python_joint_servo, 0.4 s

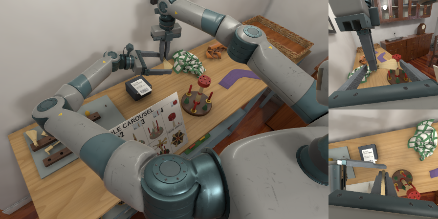R joints 94 -14 -92 31 -85 92 35, 741 118 291, 0 0 -100, 18 -98 0, 11. L joints 65 46 -74 83 -31 45 -82, 706 119 286, 17 -96 -24, -98 -18 0, 120. Torso joints 815. Base. Camera -1 299 885, 57 -17 -80, -18 -98 9
right.servo_j([1.646, -0.250, -1.608, 0.546, -1.488, 1.603, 0.616])
right.gripper.move(0.011)
left.servo_j([1.141, 0.811, -1.292, 1.447, -0.549, 0.793, -1.438])
left.gripper.move(0.120)
torso.move(0.815)
base.move(0.000, 0.000, 0.000)

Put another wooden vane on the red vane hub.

right.servo_j([1.647, -0.234, -1.608, 0.580, -1.487, 1.602, 0.638])
right.gripper.move(0.000)
left.servo_j([1.182, 0.960, -1.333, 1.516, -0.580, 0.814, -1.312])
left.gripper.move(0.081)
